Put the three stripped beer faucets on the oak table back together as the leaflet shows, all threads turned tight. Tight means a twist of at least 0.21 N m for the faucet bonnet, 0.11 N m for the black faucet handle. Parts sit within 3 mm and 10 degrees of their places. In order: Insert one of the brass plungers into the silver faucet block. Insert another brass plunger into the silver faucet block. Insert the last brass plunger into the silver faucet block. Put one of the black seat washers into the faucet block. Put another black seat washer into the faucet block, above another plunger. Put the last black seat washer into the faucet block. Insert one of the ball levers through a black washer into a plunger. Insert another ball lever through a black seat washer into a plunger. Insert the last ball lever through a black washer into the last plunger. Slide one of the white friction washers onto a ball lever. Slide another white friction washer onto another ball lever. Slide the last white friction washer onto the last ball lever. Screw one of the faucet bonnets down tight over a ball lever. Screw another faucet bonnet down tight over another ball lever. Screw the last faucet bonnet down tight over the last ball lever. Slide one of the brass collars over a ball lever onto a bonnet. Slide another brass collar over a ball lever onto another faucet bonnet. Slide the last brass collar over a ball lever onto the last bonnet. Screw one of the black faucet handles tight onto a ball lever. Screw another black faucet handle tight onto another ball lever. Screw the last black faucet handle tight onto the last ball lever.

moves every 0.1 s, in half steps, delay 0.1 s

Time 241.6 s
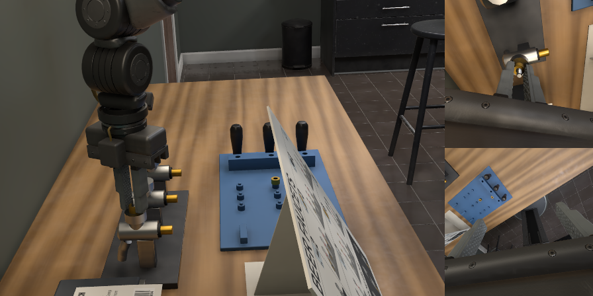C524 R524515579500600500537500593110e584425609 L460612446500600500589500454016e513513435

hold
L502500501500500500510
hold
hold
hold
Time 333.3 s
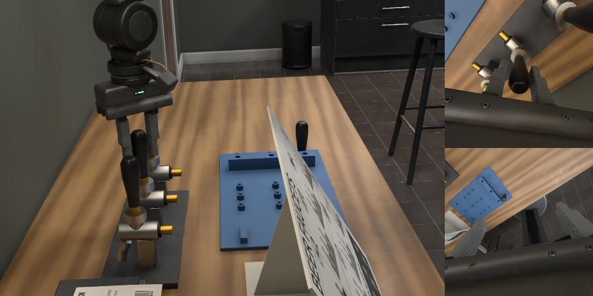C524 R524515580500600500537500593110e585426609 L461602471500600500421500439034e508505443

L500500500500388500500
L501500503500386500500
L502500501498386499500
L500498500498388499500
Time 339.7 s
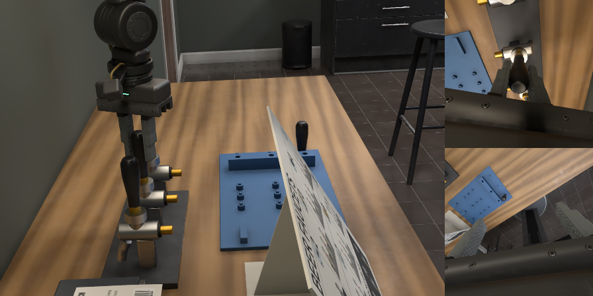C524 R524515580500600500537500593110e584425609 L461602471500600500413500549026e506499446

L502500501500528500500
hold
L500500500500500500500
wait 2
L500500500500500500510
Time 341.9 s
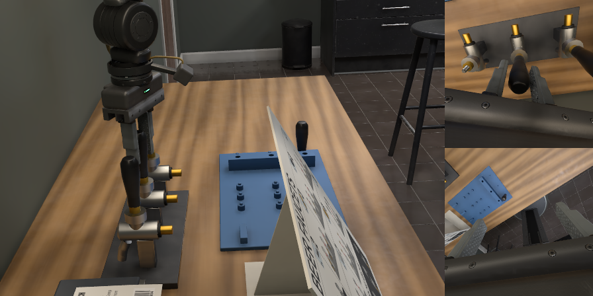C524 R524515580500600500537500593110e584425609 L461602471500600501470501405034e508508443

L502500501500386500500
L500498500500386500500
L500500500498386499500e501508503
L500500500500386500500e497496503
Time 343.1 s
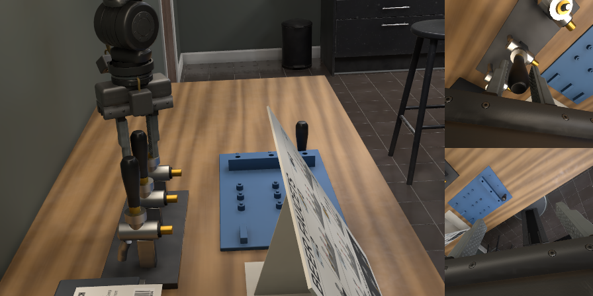C524 R524515579500600500537500593110e585426609 L461602471500600500581500558034e509511442

L500500500500386500500e499496502
L502500501500386500500e499496502
L502500501500386500500
L500500500502386501500
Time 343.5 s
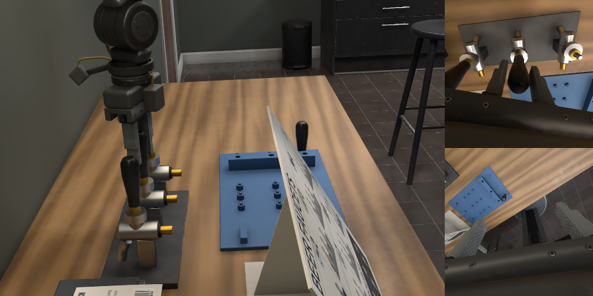C524 R524515580500600500537500593110e584426609 L461602471500600499524501597034e509511443

L500502500502386501500
L500500500500410500500
L502500501500454500500
L500498500500486500500
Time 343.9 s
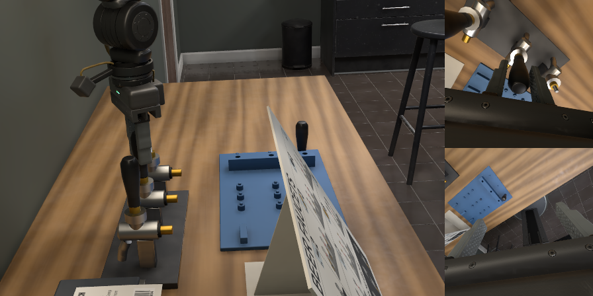C524 R524515579500600500537500593110e584425609 L461602471500600500452500588034e509514442

hold
L500498500500500500466
hold
hold
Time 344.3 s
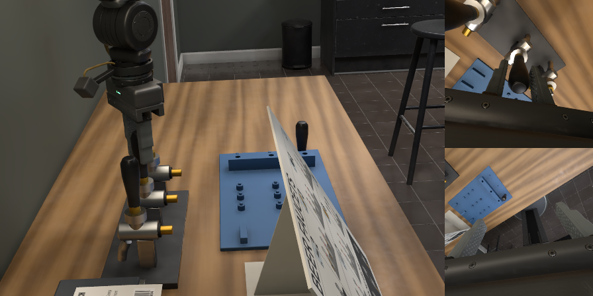C524 R524515580500600500537500593110e584425609 L461602471500600500446500584034e509514442

L502500501
L502500501500526500500e495490503
L502500501500570500500
L502500501500604500500
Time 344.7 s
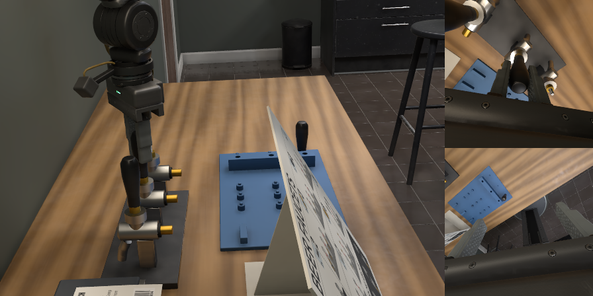C524 R524515580500600500537500593110e584425609 L461602471500600500451500587026e509513442

L502500501500616500500
L502500501500618500500
L501500503500620500500e494482505
L501500503500620500500
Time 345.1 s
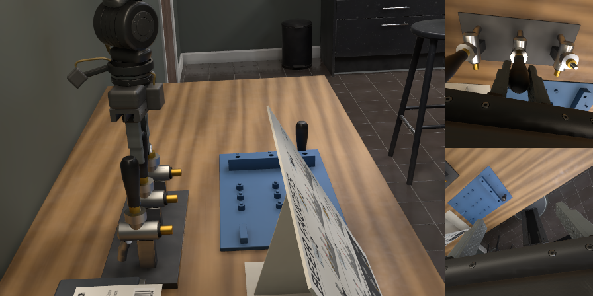C524 R524515580500600500537500593110e584425609 L461602471500600500525500597026e509511442

L501500503500618500500
L501500503500620500500
L501500503500620500500e496482505
L501500503500620500500
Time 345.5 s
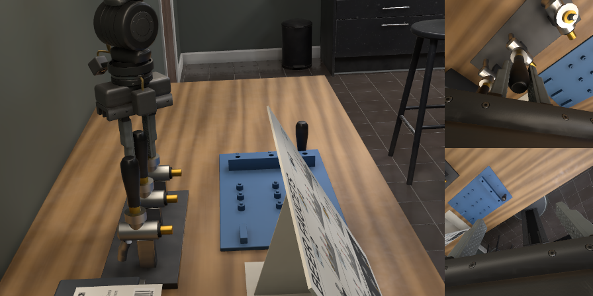C524 R524515579500600500537500593110e585426609 L461602471500600500589500546026e508507443

L501500503500618500500
L501500503500596500500
L502500501500552500500
L502500501500518500500
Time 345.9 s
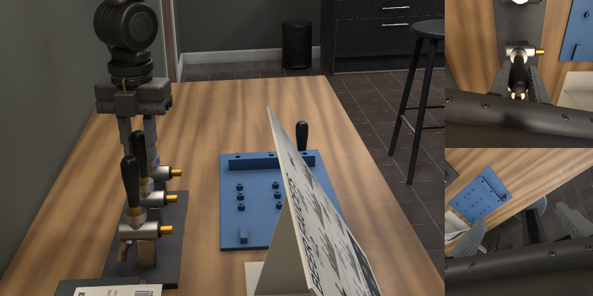C524 R524515580500600500537500593110e584425609 L461602471500600500596500472027e508504444

hold
hold
L500500500500502500510
hold
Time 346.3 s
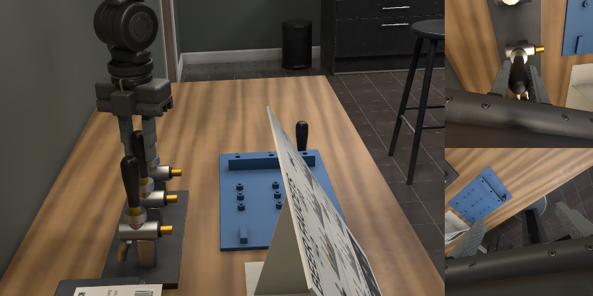C524 R524515579500600500537500593110e584425609 L461602471500600500594500465026e507504444

hold
hold
hold
hold
L502486501
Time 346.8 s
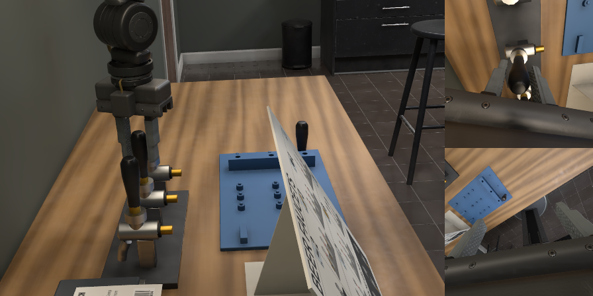C524 R524515580500600500537500593110e584425609 L461602471500600500593500464036e507504444

L502468501
L500442500e505462489
L503422503500498500506
L514416515500494500500
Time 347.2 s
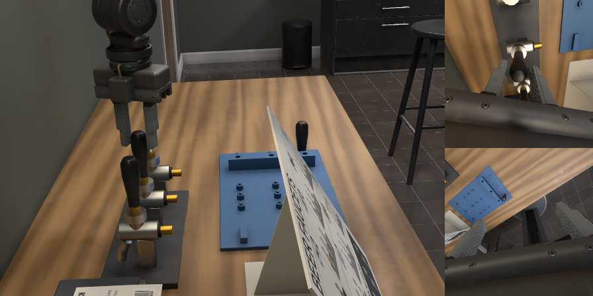C524 R524515579500600500537500593110e584425609 L461594471500600500593500464036e508501443

L530428530498490499500
L551450551498482499500
L568470569500472500500e505472497
L580488579501466498500e497480510
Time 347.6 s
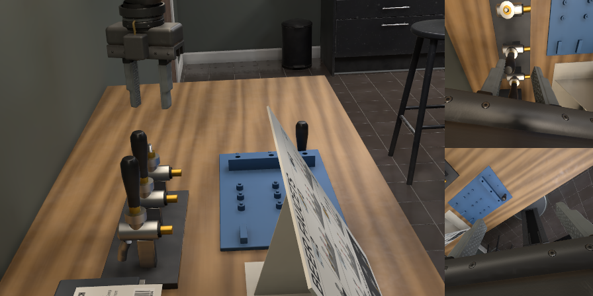C524 R524515579500600500537500593110e584426609 L468581479499600500596501473042e510493440

L585502583501464498500e490492520
L587514584501464498500e485502529
L585524583501464498500
L585528583501464498500
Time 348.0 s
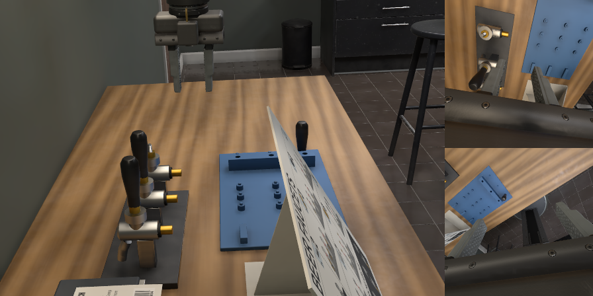C524 R524516580500600500537500593110e584426609 L485582495499600499600501498042e509491443

L583530582501464498500
L583534582501464498500
L583538582501462498500
L582538580502464501500
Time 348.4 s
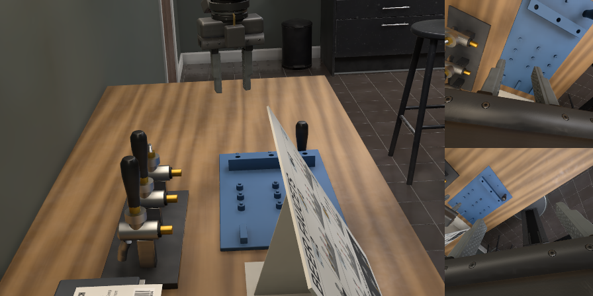C524 R524515579500600500537500593110e585426609 L504590513500600499596500527042e502496459

L582542580502464501500e474532599
L581544577503464499500e478536604
L579546577501464498500e485542610
L574550571501466498500e494552607
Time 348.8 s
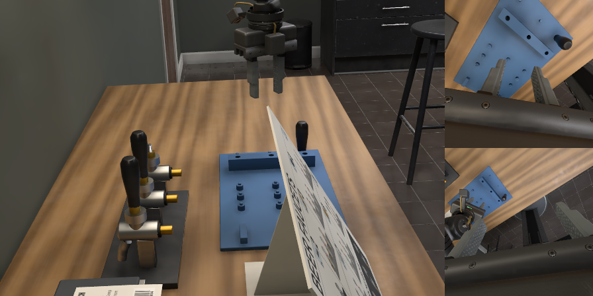C524 R524515580500600500537500593110e584425609 L518597527500600500588500547042e498501474

L570552570500470500500
L561552559500476500500
L550548549502482501500
L537540535502488501500
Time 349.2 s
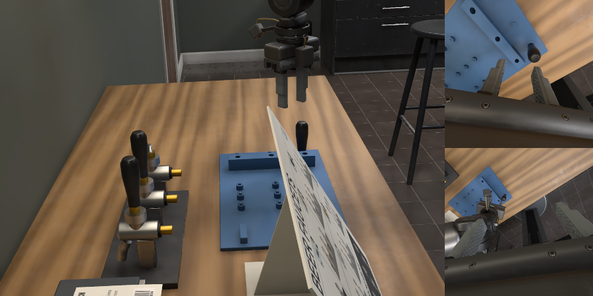C524 R524515580500600500537500593110e584426609 L531608540500600499577500563042e497512496

L526532525500492500500
L515522513
L505512506
hold
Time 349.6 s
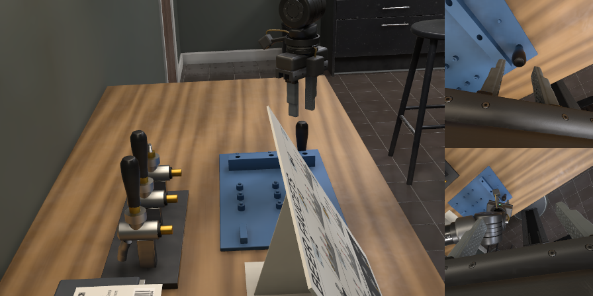C524 R524515580500600500537500593110e584426609 L536614545500600499574501567042e499520504

hold
hold
L500508500
L501518498
L501528498
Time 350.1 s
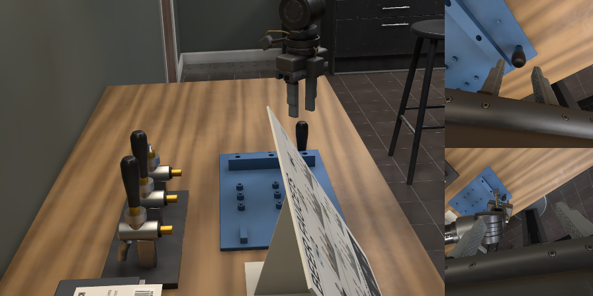C524 R524515580500600500537500593110e584426609 L536614545500600500574500567042e500520504

L500530500
L500532500
L500530500
L500528500
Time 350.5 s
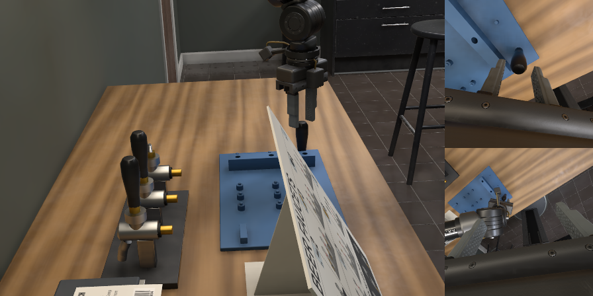C524 R524515580500600500537500593110e584426609 L536620545500600499574500567042e501525503

L501528498e504516499
L500528500
L500528500
L502524501
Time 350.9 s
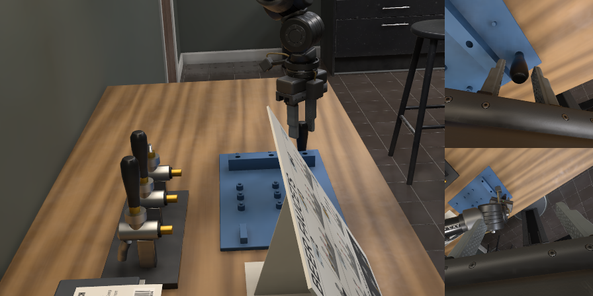C524 R524515580500600500537500593110e584425609 L536626545500600499574500567042e502529503

L500516500
L502508501
hold
L500500500
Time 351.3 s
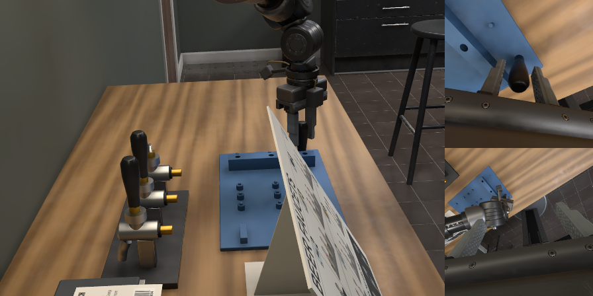C524 R524515580500600500537500593110e584425609 L536630545500600499574500567042e502532503

L500500500500500500460
L500500500500500500460
L500500500500500500462
hold
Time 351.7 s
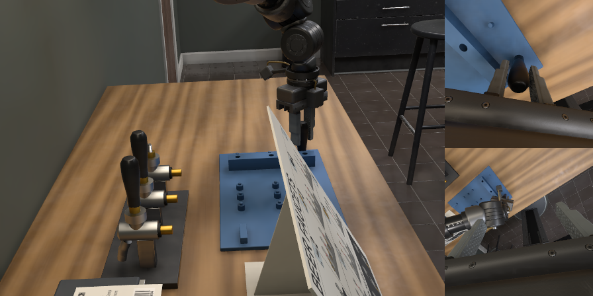C524 R524515580500600500537500593110e584425609 L536630545500600500574500567027e502532503

hold
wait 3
L500486500
L498472499
L490452493500496500500
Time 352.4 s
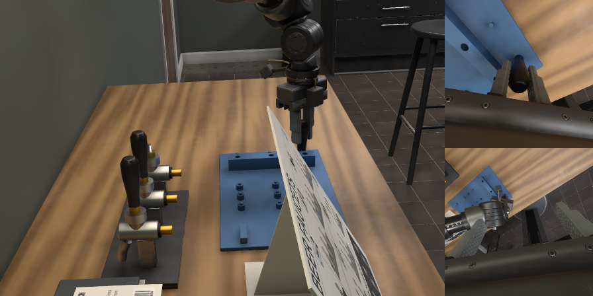C524 R524515580500600500537500593110e584426609 L536628545500600500574500567026e502532503

L476438484500490500500
L451430468500480500500
L430432455501470498500e480430423
L419440445501462498500e486434410
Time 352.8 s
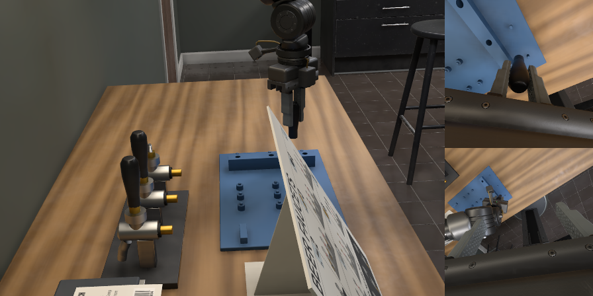C524 R524515580500600500537500593110e584425609 L529616540500600500567500574026e499523497

L413446444500460500500e493440408
L413454442500460500500
L411456443500460500500
L410460440500460500500
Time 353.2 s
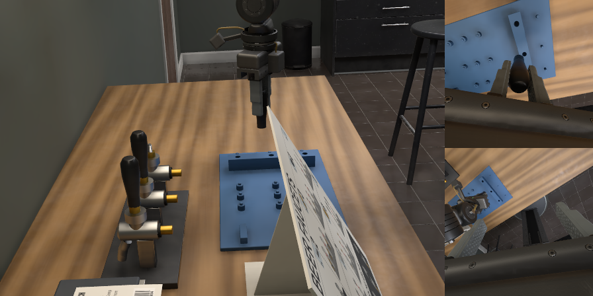C524 R524515579500600500537500593110e584425609 L511606529501600500544499590026e497510479

L407462442499460502500
L406466437499460502500
L406466439499460502500
Re500502500 L406470439500460500500e512474460
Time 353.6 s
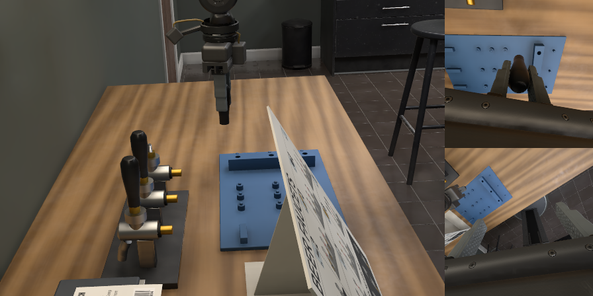C524 R524515580500600500537500593110e584425609 L493598517500600501517499598026e500504463

L408474440500462500500
L410482441500464500500
L415488444499468502500
L425496452497474501500
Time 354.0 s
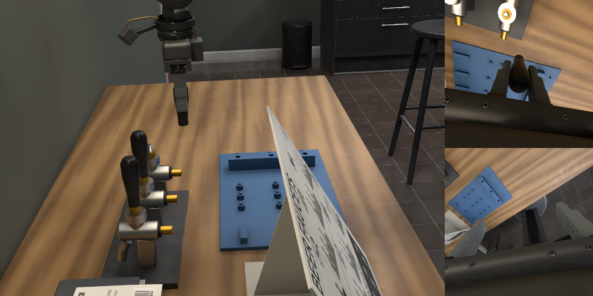C524 R524515580500600500537500593110e584426609 L474593505501600501491499600026e502501456

L439502460497480501500
L456508472499486502500
L470508480499492502500
L484508491
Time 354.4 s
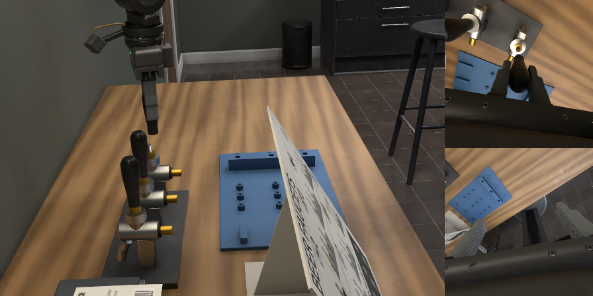C524 R524515580500600500537500593110e584426609 L462594497500600500478500597026e502502457

L493506496
hold
hold
hold
L501508503
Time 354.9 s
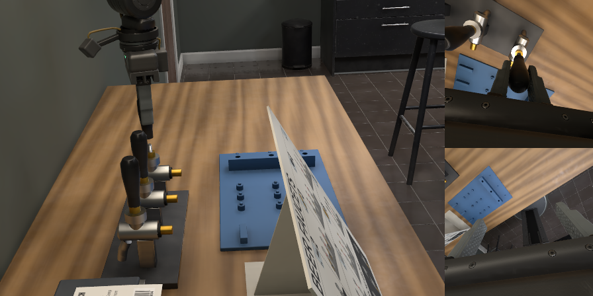C524 R524515580500600500537500593110e584426609 L461595496500600500478500597026e502502457

L501518503
L502522501
L500520500
L500516500
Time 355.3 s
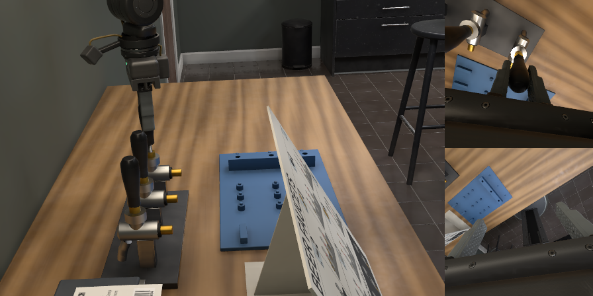C524 R524515580500600500537500593110e584426609 L461599496500600500478500597026e502504458

L502514501
L502508501
hold
L500502500
hold
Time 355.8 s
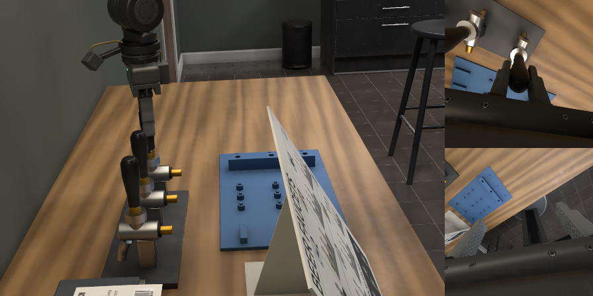C524 R524515580500600500537500593110e584426609 L461601496500600500478500597026e501506458

hold
L500502500500544500500e496486505
L500502500500586500500
L500502500500610500500
L500502500500612500500
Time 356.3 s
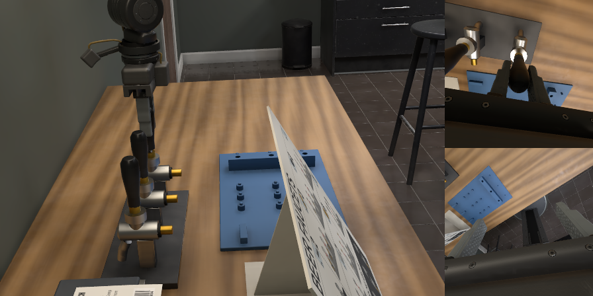C524 R524515580500600500537500593110e584426609 L461601496500600500515500599026e501504459

L500502500500612500500e497480510
L500502500500612500500
L500502500500612500500
L500502500500612500500e499498502
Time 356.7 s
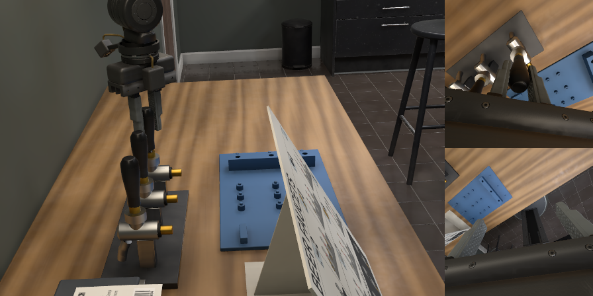C524 R524515580500600500537500593110e584425609 L461601496500600500581500559026e501500461

L502502501500612500500
L502502501500612500500e500502500
L502502501500612500500e500504500
L502502501500610500500e501510498
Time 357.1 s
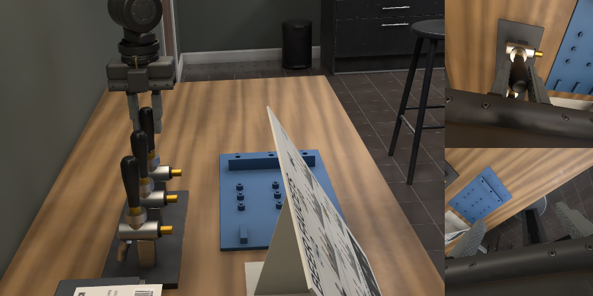C524 R524515580500600500537500593110e585426609 L461601496500600500599500484026e501499461

L502502501500612500500
L502502501500612500500e499498502
L502502501500612500500e500502500
L502502501500612500500
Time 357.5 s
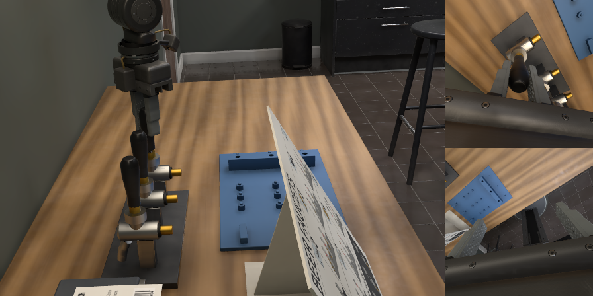C524 R524516580500600500537500593110e584426609 L461601496500600500551500414026e500499461

L502502501500612500500e500502500
L502502501500612500500e501506498
L502502501500614500500
L502502501500614500500e501506498
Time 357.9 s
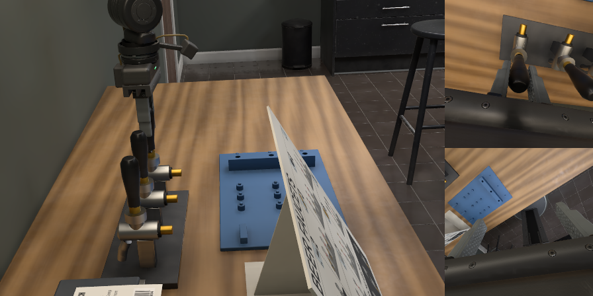C524 R524516580500600500537500593110e584425609 L461601496500600500484500401026e500499462

L502502501500612500500
L502502501500612500500e501504498
L502502501500612500500
L500500500500612500500e500504494
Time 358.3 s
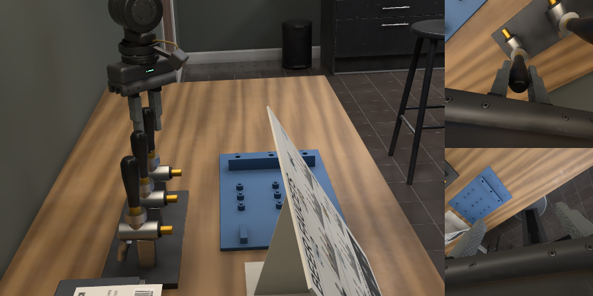C524 R524515580500600500537500593110e584425609 L461601496500600500419500442026e500499462

L500500500500612500500
L500500500500612500500e500504494
L500500500500612500500
L500500500500612500500
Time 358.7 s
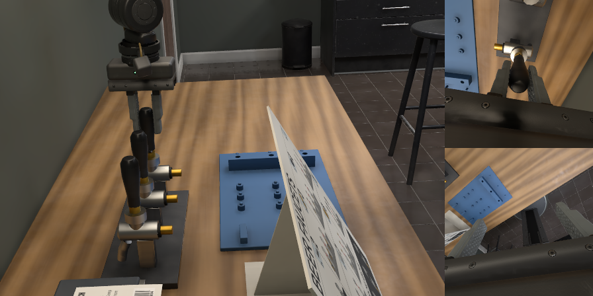C524 R524515580500600500537500593110e584425609 L461601496500600500401500516026e501499461

L500500500500612500500
L500500500500606500500
L500500500500568500500
L500500500500528500500
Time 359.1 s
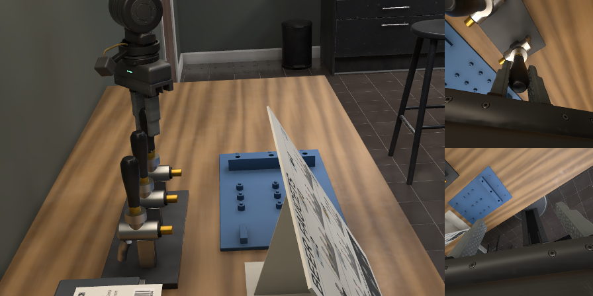C524 R524515580500600500537500593110e584425609 L461601496500600500438500579026e500497463

hold
hold
L500500500500500500510
L500500500500500500508
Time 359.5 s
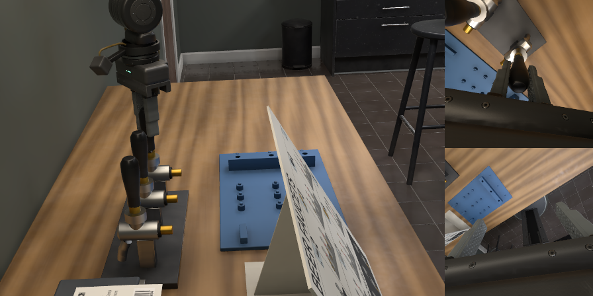C524 R524515580500600500537500593110e584425609 L461601496500600500443500582026e500496463

hold
hold
L502500501500492500500
L502500501500454500500
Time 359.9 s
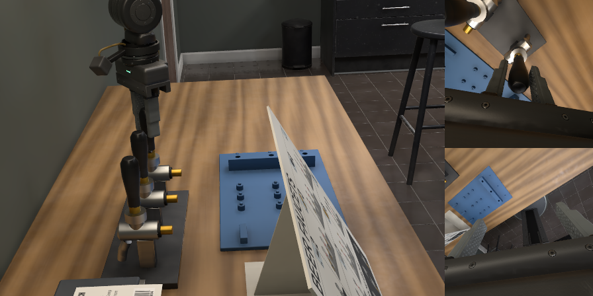C524 R524515580500600500537500593110e584425609 L461601496500600500442500582034e500496463

L500500500500412500500
L500500500500388500500
L501500498500384500500
L500500500500382500500
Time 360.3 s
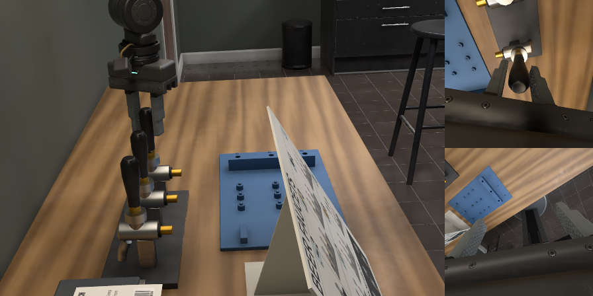C524 R524515580500600500537500593110e584425609 L461601496500600500406500534034e500499462

L500500500500382500500
L502500501500382500500e500514494
L500498500500382500500
L500500500500384500500
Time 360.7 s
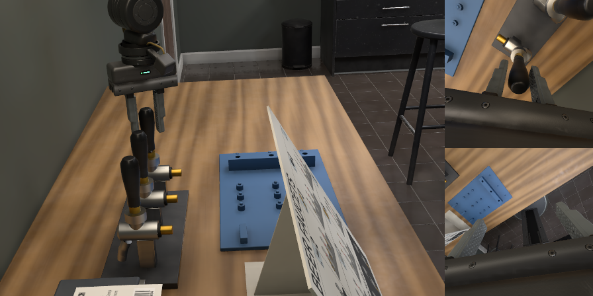C524 R524515580500600500537500593110e584425609 L461601496500600500416500445034e501504459

L500500500500382500500
L500500500500382500500
L502500501500382500500
L502500501498382499500e502512501
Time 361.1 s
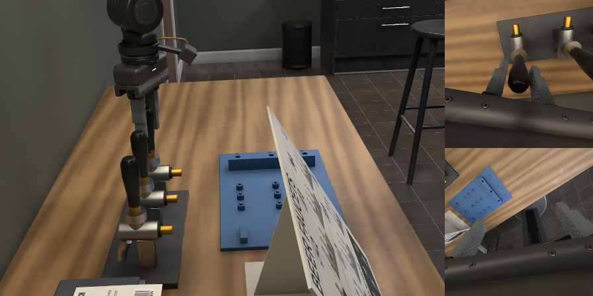C524 R524515580500600500537500593110e584425609 L461601496500600500473500404034e502507458

L500500500498382499500e501504503
L499500502500382500500
L500500500500384500500e500496500
L500498500500384500500
